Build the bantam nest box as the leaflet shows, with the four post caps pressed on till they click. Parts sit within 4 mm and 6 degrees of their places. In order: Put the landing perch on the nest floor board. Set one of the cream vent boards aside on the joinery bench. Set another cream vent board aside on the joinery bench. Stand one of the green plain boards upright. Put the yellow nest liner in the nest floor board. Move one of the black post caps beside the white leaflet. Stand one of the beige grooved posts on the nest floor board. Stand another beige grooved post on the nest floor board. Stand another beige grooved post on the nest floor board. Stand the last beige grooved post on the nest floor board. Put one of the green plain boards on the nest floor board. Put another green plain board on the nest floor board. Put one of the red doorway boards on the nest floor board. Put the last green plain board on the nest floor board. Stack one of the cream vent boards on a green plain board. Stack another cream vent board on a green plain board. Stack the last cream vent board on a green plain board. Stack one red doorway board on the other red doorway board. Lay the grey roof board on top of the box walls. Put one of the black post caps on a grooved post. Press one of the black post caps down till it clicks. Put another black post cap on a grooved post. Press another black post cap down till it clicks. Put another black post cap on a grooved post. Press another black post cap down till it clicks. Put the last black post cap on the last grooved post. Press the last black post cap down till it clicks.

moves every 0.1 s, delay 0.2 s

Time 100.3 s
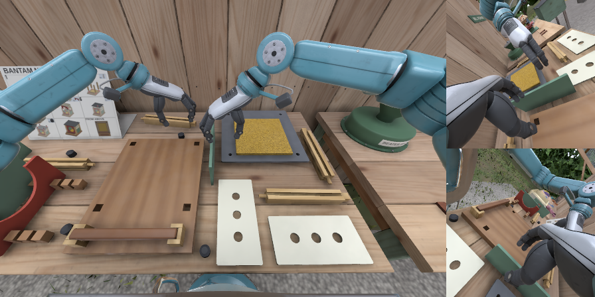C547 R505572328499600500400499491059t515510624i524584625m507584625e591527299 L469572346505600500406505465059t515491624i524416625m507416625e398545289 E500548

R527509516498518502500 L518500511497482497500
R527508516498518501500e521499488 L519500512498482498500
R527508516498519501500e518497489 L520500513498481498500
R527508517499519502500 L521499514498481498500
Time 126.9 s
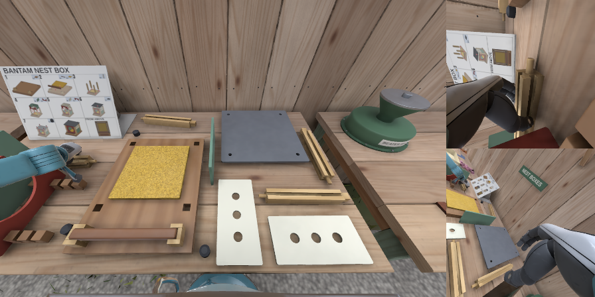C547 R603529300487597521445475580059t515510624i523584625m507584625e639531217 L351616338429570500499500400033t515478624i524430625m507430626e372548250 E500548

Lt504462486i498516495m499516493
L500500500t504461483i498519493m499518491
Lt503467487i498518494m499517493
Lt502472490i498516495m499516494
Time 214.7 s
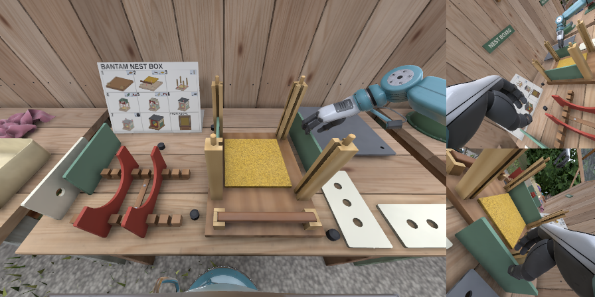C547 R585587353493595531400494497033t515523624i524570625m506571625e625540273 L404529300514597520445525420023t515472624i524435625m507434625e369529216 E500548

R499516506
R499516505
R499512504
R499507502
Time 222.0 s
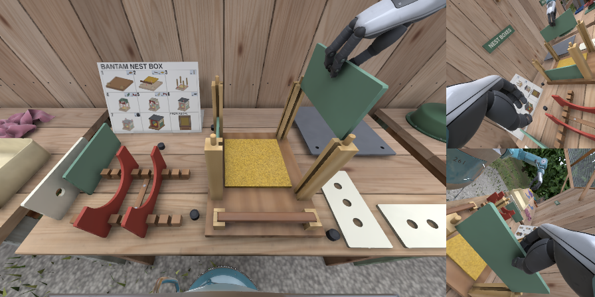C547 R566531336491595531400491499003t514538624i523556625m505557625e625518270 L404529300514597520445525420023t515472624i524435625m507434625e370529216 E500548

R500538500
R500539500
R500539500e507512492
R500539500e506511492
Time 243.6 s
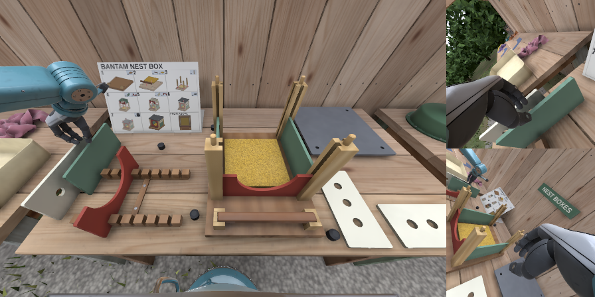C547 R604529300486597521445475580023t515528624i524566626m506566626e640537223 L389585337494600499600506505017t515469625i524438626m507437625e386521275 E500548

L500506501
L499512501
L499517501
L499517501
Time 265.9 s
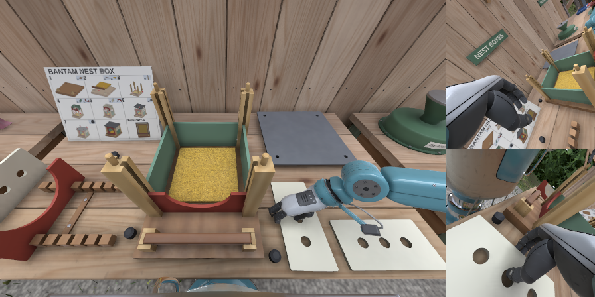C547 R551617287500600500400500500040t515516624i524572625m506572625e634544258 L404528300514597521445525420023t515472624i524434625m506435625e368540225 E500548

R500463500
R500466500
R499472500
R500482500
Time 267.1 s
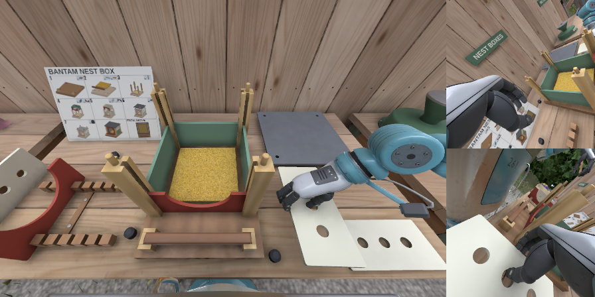C547 R551591288501600497400501504040t515516624i524571625m506572626e635536255 L407527300514597519446524419028t515475624i524432625m506431625e368538227 E500548

R492447511488512496500 L546483499493499496500
R490448512488512496500 L546482499494499496500
R489451512487513496500 L546483499494500496500e509468522
R488456512487513496500 L546483499494500496500
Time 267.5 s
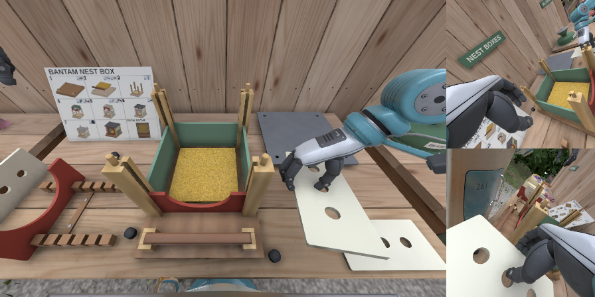C547 R548571292504598481402508518040t515516624i524571625m506572626e631527263 L425521299518598511448519417033t514477624i524429625m506429626e369528236 E500548

R487461512487513496500 L546482499494499497500
R485467512487514496500e480477517 L546483499493499497500
R484473512487514496500 L546483500493499496500
R483478510488514496500 L546485499494499496500
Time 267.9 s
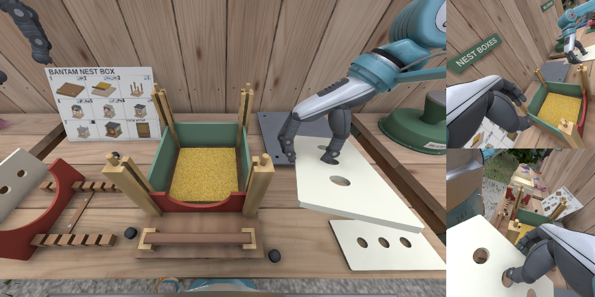C547 R543552296505593462408518534040t515516624i524571625m506572626e624518272 L445513298522597502450514415033t514477624i524429625m506429626e373514246 E500548

R482480509488513496500 L544489498495499496500
R481482509487513496500 L541498498495499497500
R480483509487513495500 L535506498496500497500
R479485508487513495500 L524513498498500498500
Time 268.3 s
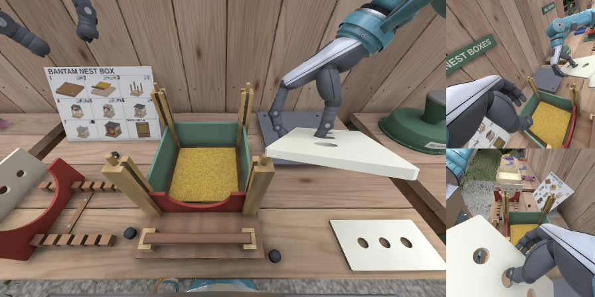C547 R536541300501584445417531547040t515516624i524571625m506572626e615510278 L464507298527596494451508413033t515477624i524429625m506429626e382502255 E500548

R478486507487513496500 L513516497
R477486505487513496500 L505511498
R477486505487513495500e477488509
R477486504487513495500e476487508
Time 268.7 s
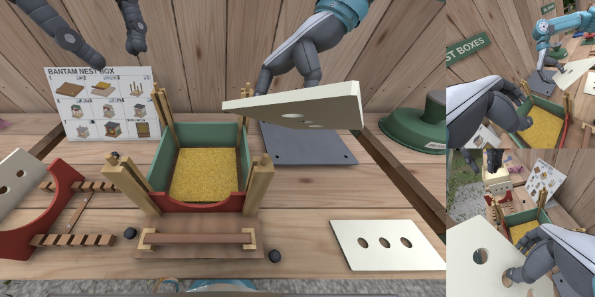C547 R527534302494572431429546554040t515516624i524571625m506572626e606505283 L475511296529595490452506412033t515477624i524429625m506429626e386499260 E500548

R476487503487513495500e477492509
R476488502486512495500e478499511
R476488502486511495500e477505514
R477489501486511494500e477505513
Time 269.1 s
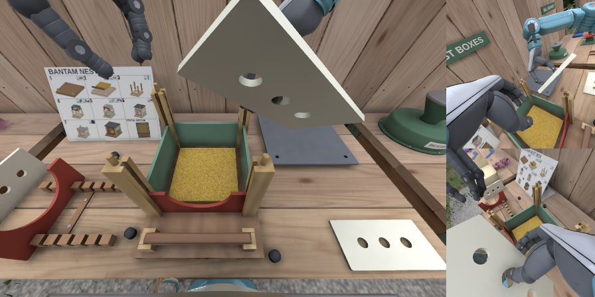C547 R516528304485558420444561556040t515517624i524571625m506572626e596501287 L475512297529595490452506412033t515477624i524429625m506429626e386499260 E500548

R477491500486511494500e478506512
R475491498486511494500e477505511 Li501494502
R473492497485511494500t513523497m501488496e476507511 Li502487503
R471496496485510494500t514522497m500488496e476509511 L505503499499501500500i503480505
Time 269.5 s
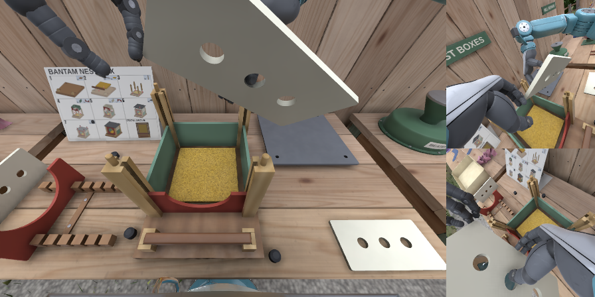C547 R507524304476543413458576549040t507516624i524570625m506572626e587503292 L475512297530595491452506412027t515477624i522440623m506429626e386499259 E500548

R471503495485510493500e478513511 Li504474506
R471509493485510492500e479513510 Li505468507
R471514492484509491500e479518510 Li506463507
R470519491484509491500t531515503e480520510 Li508458507
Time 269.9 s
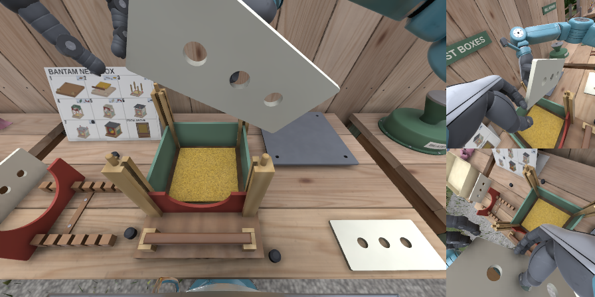C547 R498523303467527409472589537030t489521619i523559623m506573626e579508297 L474511297530595490453506412023t514477624i521449619m506429626e385500259 E500548

R469523491484509490500e479522509 Li509454507
R470526489485509489500e480522508 Li510450506
R472526489486508488500e480521506 Li510448504
R477522491488507490500e483519505 Li509451502
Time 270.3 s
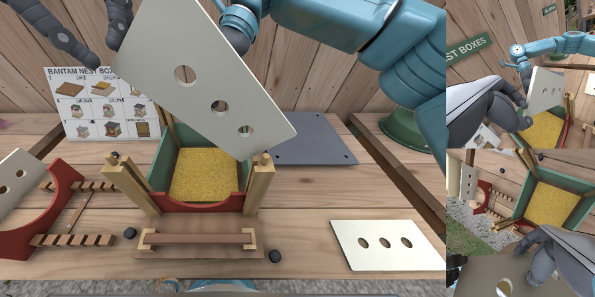C547 R489532301460511409485597518017t480534613i523559623m508574627e573518301 L473510297531595490453506412023t514477624i522448619m506429626e385500259 E500548

R486519494492505491500e489517503 Li499500500
R495511498496503495500t506511497 Li494525502
Rt503508499i500495500m500492499 Li494527501
Rt500490504i501506503m501504503 Li497516499
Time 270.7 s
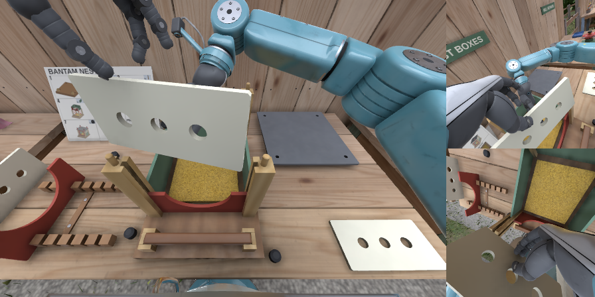C547 R480541298453501412498600502011t514535621i523559623m506563623e566527304 L476512296530595489452505413047t515477624i530401624m506429626e386499260 E500548

Rt499492505i501503503m501501504
Rt499495504i501500502m500500503
Rt500502501m500496500
Rt500506500i500494500m500494500
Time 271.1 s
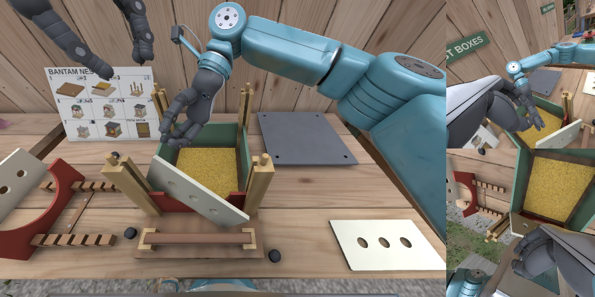C547 R480542298453501412500600501015t515532623i524562625m506562625e566528304 L475512296529595490452505413034t515477624i524428625m506429626e386499260 E500548

Rt500507500i500494500m500494500
Ri500494500m500495500
Rt500497500i500504500m500505500 Lt501502500i500499500m500499499
Rt500490500i500512500m500512500
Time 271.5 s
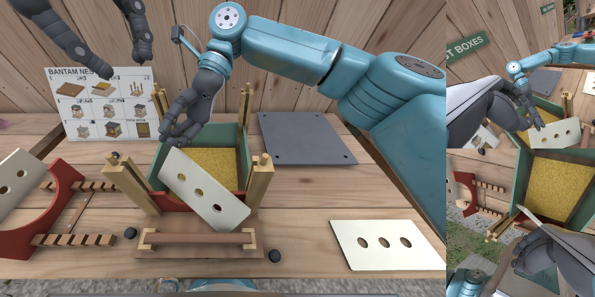C547 R480542298453501412500600501005t515536625i524556626m506556626e566528304 L475512296530595490452505413033t515477624i524429625m506429626e386499260 E500548

Rt500485500i500517500m500516500 Lm500499500
hold
hold
hold
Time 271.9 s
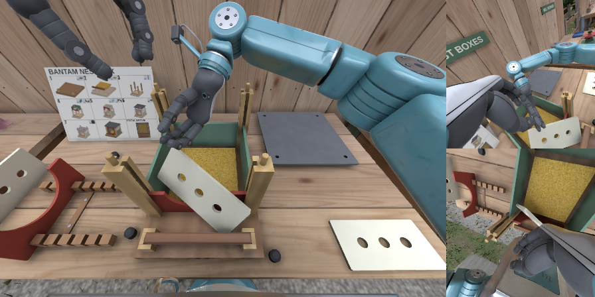C547 R480542298453501412500600501020t515529625i524565626m506565626e566528304 L475512296530595490452505413036t515479624i524428625m506428625e386499260 E500548

hold
hold
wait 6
R502500500 L500502500
R509499500503498500500 L503511502498499501500t500494499i499502500m500503499
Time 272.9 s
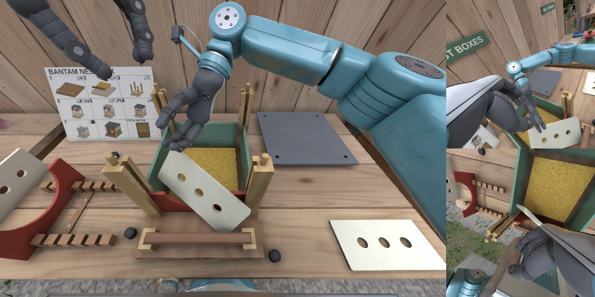C547 R480542298453501412500600501033t515523625i524571626m506571626e566528304 L475512296530595490452505413036t515479624i524428625m506428625e386499260 E500548

R517497500507497501500 L507522504495499503500t500498500i500501500m500502500
R527495501512495501500 L511535506493499505500t500493499i499503500m500504499
R534494502516494501500 L514544507491498507500t500502500i500499500m500499500
R538494501517493501500 L515549508490498507500i500500501m500499500e515499520
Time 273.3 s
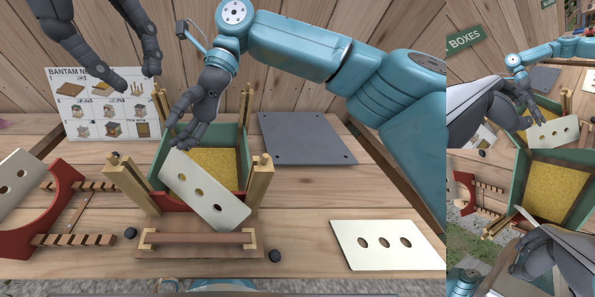C547 R485542298455507411499600508033t515523625i524571626m506571626e569527304 L477519297527595486453500412031t515476624i524429625m506430625e387500262 E500548

R539494500517493501500 L516550508490498507500t500503501i500499500e518499522
R539493501517493500500 L516551508490498507500e520501525
R539493501517493500500 L516551508489498507500e522504527
R539494500517492501500e532488486 L515550508490498507500e523506527
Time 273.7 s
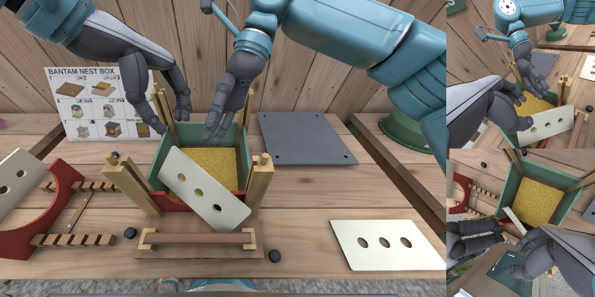C547 R501540298463528411496595532033t515523625i524571626m506571626e581522301 L483539300518594472456482412033t515477624i524429625m506429625e393499270 E500548

R539494500517492501500 L514549508491498507500e525509527
R539493500518493501500 L514547505491498506500e524510525
R539494499518493501500 L512543502492498505500
R539494499517492500500 L508534499495498503500
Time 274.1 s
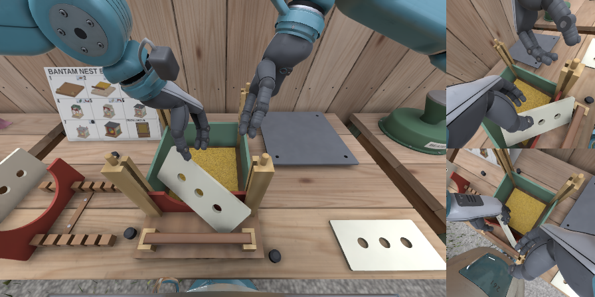C547 R518538299472550418491584554033t515523625i524571626m506571626e595517295 L489560303509591459461465415033t515477624i523429625m506429625e402502281 E500548

R539494499517492500500 L504524496498499502500
R538494499517493501500 L501512497
R539494499517493501500 L501503499
R539494499517493500500
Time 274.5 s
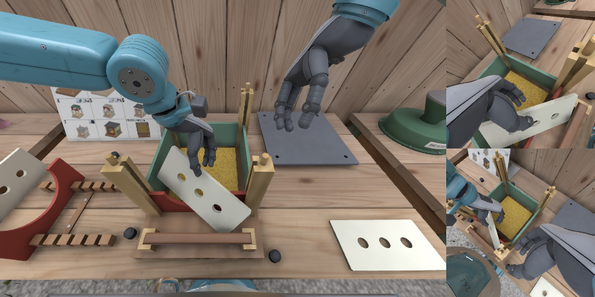C547 R535536299479569431483567572033t515523625i524571626m506571626e608516287 L492573302506588453465458417033t515477624i523429625m506429625e409506288 E500548

R539494499517493500500 L500500500
R539495499517493501500
R540495499517493501500e527507465
R540495498517493500500
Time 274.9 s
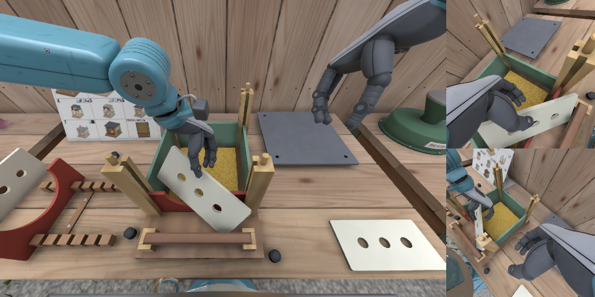C547 R551534299484584449474547585033t515523625i524571626m506571626e620518276 L492573302506588453464458417033t515477624i523429625m506429625e409506289 E500548

R539495498517492500500
R539496499517492501500
R539496499517493501500 L500500500
R540495498517493501500
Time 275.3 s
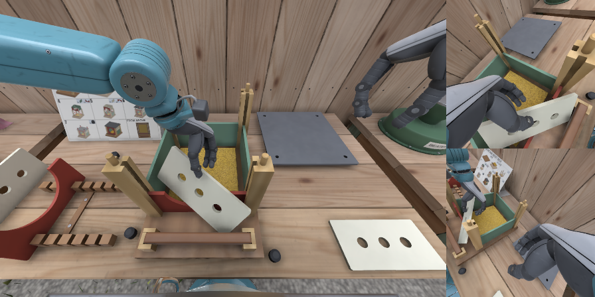C547 R568533300488595470464524590033t515523625i524571626m506571626e631522261 L492573302506588453464458417033t515477624i523429625m506429625e409507289 E500548

R540495498517493500500
R540496498517493500500
R539496498517493501500
R539497498517493501500
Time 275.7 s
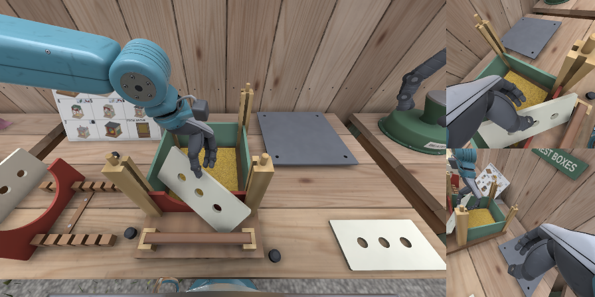C547 R585531300488599493455501589033t515523625i524571626m506571626e638529243 L492573302506588453464458417033t515477624i523429625m506429625e409507289 E500548

R536497499516494500500
R529498499512495500500
R520498500508496500500
R510499500504498500500
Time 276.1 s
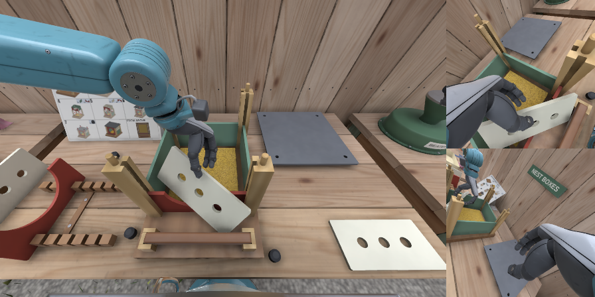C547 R600530300486598515447480583033t515523625i524571626m506571626e640534225 L492573302506588453464458417033t515477624i523429625m506429625e409507289 E500548

hold
hold
R499500500500500500500
hold
L500501499
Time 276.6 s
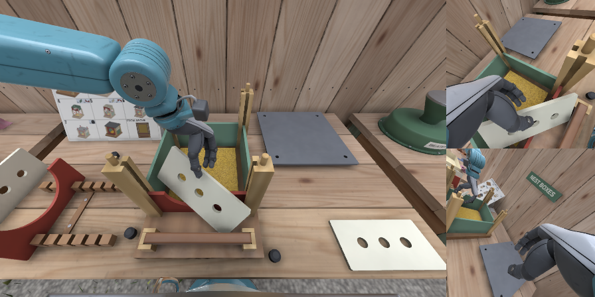C547 R604529300486597520445475580033t515523625i524571626m506571626e639535221 L492573302506588453464458417033t515477624i523429625m506429625e409507289 E500548

L501506497
L501512494
L502515493
L502516492500501500500
L501514492
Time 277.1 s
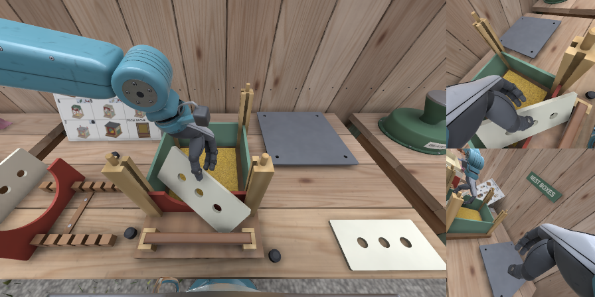C547 R604529300486597520445475580033t515523625i524571626m506571626e639535221 L492576301506588453464458417033t515477624i523429625m506429625e410507289 E500548

L500511494
L500506497
hold
hold
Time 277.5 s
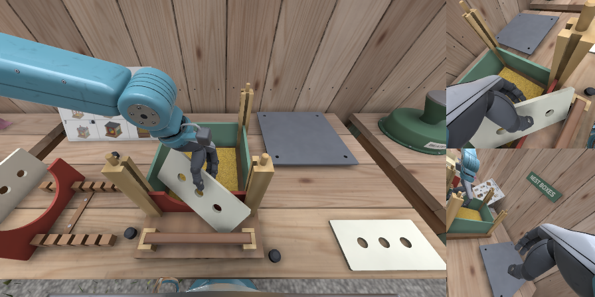C547 R604529300486597520445475580033t515523625i524571626m506571626e639535221 L493581298505588453464458417033t515477624i523429625m506429625e410509291 E500548

L500500500t500496500i500502500m500502500
Lt500490500i500508500m500508500
Lt500488500i500511500m500511500
Lt500489500i500511500m500511500
Lt500496499i500501500m500501500
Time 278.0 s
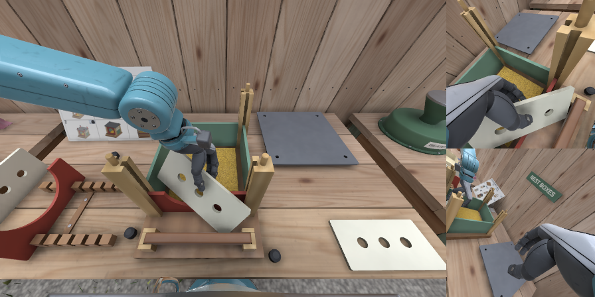C547 R604529300486597520445475580033t515523625i524571626m506571626e639535221 L493582297505588453464458417022t515471625i524434625m507434625e410510291 E500548

Lt501488496i499505498m500505498
Lt500500499i500502500m500501500
Lt500492498i500505499m500505499
Lt501485495i499508498m499508497
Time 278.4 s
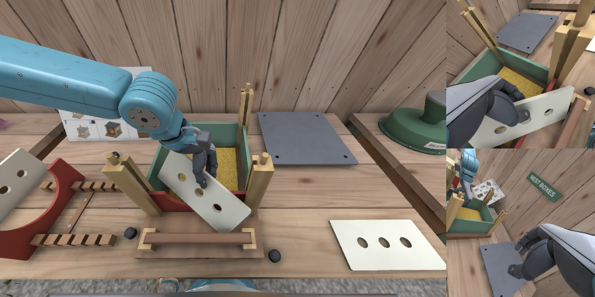C547 R604529300486597520445475580033t515523625i524571626m506571626e639535221 L493582297505588453464458417006t516462623i523441625m507441624e411510291 E500548

Lt502477491i498510496m499510495
hold
Lt503479491i498511496m499510495
hold
L501499500501501500500
L501497500502502500500
L501496500503503500500
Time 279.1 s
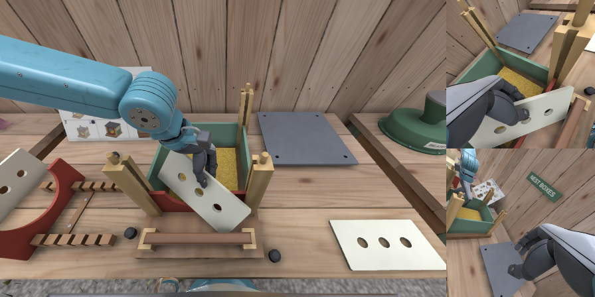C547 R604529300486597520445475580033t515523625i524571626m506571626e639535221 L493582297505588453464458417003t515461623i523443625m506442624e410510291 E500548

L501496500503503500500
L501496500502503500500
L501496500502503500500
L501495500503503500500e501495498
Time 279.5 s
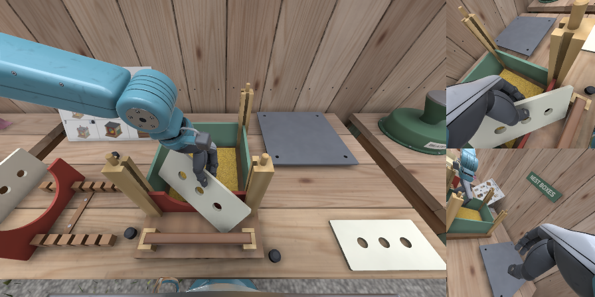C547 R604529300486597520445475580033t515523625i524571626m506571626e639535221 L493581297504590456461461417003t515461623i523442625m506442624e411509291 E500548

L501495500503503500500e501495498
L500496500502503500500e500496498
L500497500502503500500e500496498
L500498500
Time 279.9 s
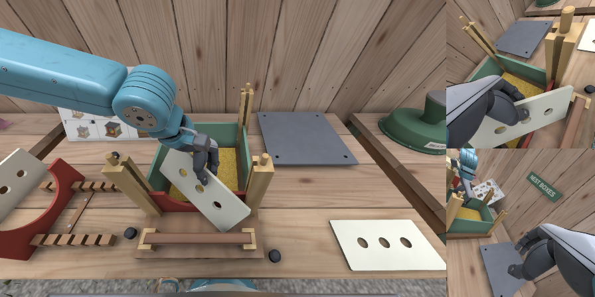C547 R604529300486597520445475580033t515523625i524571626m506571626e639535221 L493579298502591459457464417003t515461623i523442625m506442624e411507290 E500548

hold
hold
L498491502501502500500
L496483505502504501500
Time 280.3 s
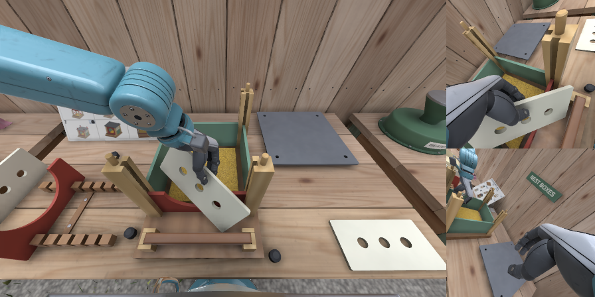C547 R604529300486597520445475580033t515523625i524571626m506571626e639535221 L493578298501592461455466418003t515461623i523442625m506442624e411506289 E500548

L495476507502506501500
L495474507502506501500
L496468506503505502500
L498462504504503503500
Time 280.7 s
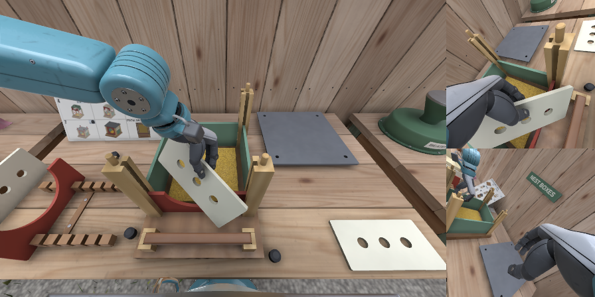C547 R604529300486597520445475580033t515523625i524571626m506571626e639535221 L492572299498593463451467419003t515461623i523442625m506442624e409505288 E500548

L500458503503501503500e504479489
L500458504503500502500
L499456508503498500500
L498454513503496497500
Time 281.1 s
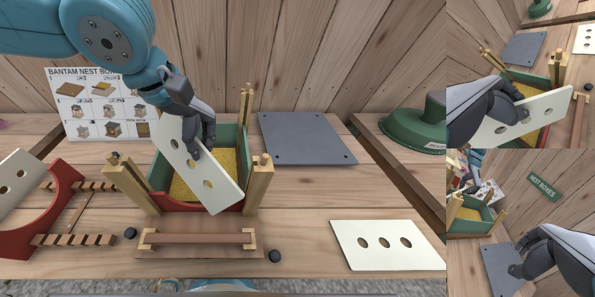C547 R604529300486597520445475580033t515523625i524571626m506571626e639535221 L491558302494594467448469420003t515461623i523442625m506442624e409499284 E500548

R500500500 L498452517503494495500
L498452519502492493500e499490490
L497453523503491492500e500490491
L496457527503490491500e500493494
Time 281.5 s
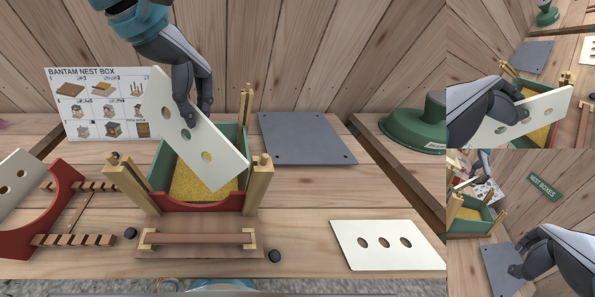C547 R604529300486597520445475580033t515523625i524571626m506571626e639535221 L490538307499596472451475416003t515461623i523442625m506442624e409494280 E500548

L496464533504489490500e501497498
L496472538504488489500e501500501
Re500502502 L496483543504487488500e500504503
L496492544504487488500
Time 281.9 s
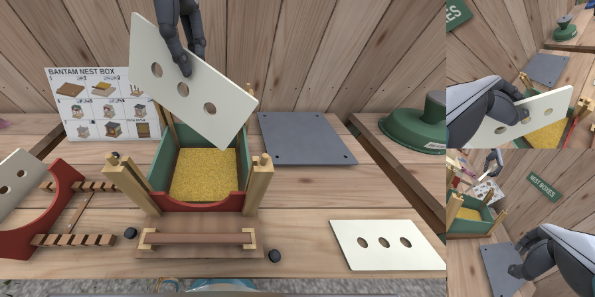C547 R604529300486597520445475580033t515523625i524571626m506571626e639535221 L490521318515596477461484409003t515461623i523442625m506442624e409491277 E500548

L495498544504487488500
L496500542505487488500
L496501539505486488500
L496501536504486488500e498506504
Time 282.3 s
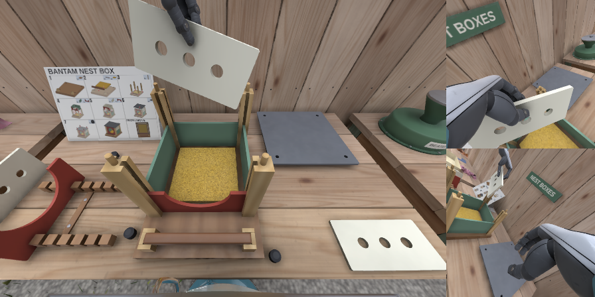C547 R604529300486597520445475580033t515523625i524571626m506571626e639535221 L488515336535593486477494403003t515461623i523442625m506442624e409493279 E500548

L496504531504488489500e497505502
L497508526504489490500
L498514517503492493500
L499517509502496496500
